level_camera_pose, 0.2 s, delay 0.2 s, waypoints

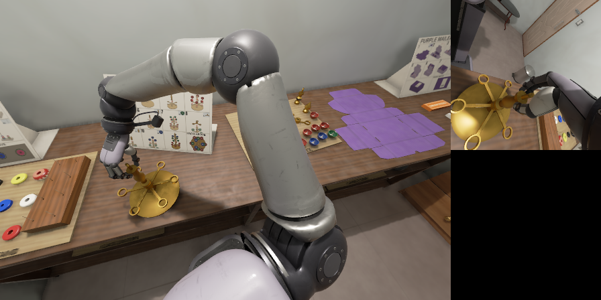R -263 372 205, 0 100 0, -38 0 -93, 22, tips 12 23 104, 20 57 105, 5 58 105, -8 34 53. Base. Head -31 54. Camera 557, 0 81 59, 100 0 0
R434593301500600500462500407022t500500500i500500500m500500500r500500500 B500500500 E500500

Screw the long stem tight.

R434593301500600500403500474007t502516496i499492498m500494498r500500497
